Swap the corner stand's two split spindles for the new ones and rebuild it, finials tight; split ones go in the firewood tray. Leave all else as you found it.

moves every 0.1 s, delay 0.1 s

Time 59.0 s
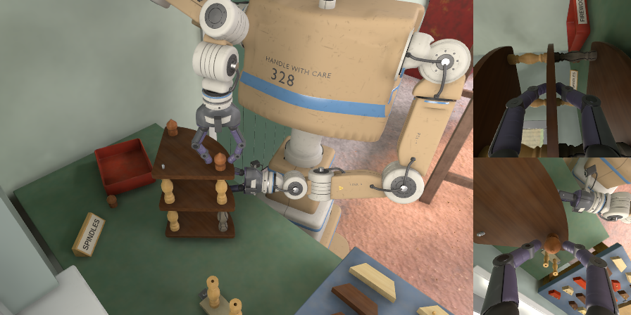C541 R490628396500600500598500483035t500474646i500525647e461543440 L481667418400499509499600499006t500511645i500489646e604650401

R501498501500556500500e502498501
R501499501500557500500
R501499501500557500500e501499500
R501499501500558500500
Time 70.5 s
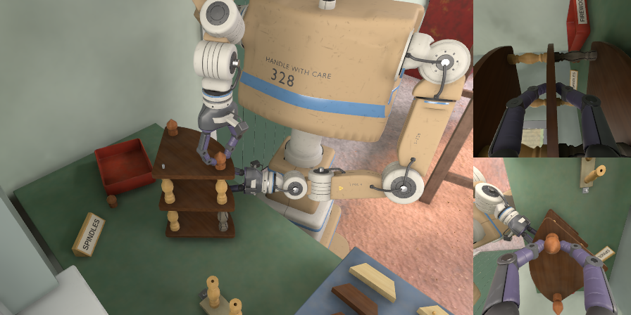C541 R490627396500600500427500432020t500481645i500518646e471531446 L481667418400499509499600499006t500511645i500489646e604651401

hold
hold
hold
R501493501
R500486501
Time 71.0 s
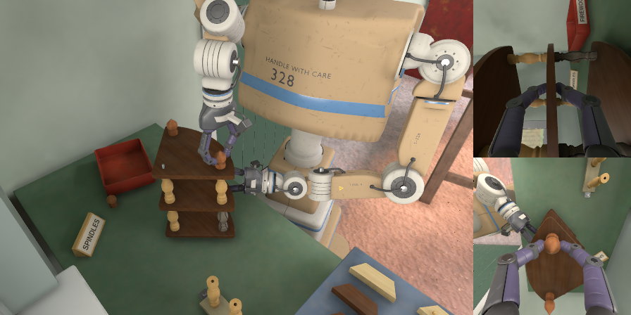C541 R491625396500600500428500431020t500481645i500518646e472530446 L481667418400499509499600500006t500511645i500489646e604651401

R499481500500501500500
R496481498500504500500
R488486492500511500500
R478493485500519500500
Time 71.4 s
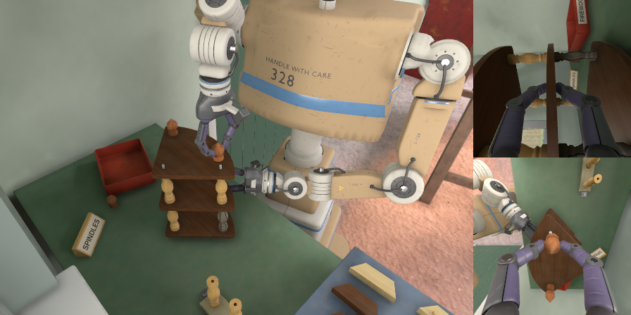C541 R488618394500600500423500436020t500481645i500518646e472528448 L481667418400499509499600499006t500511645i500489646e604651401

R467498477500529500500
R458500471500537501500
R454504471500542501500e493528475
R455511475499545501500e488536473
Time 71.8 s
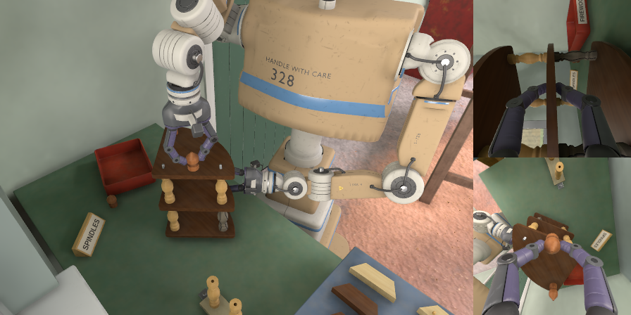C541 R471619382500600501402501482020t500481645i500518646e470536441 L481667418400500509499600500006t500511645i500489646e604651401

R459523485499546501500e483541476
R463534494500546501500
R469544503500545501500
R473549508500544501500
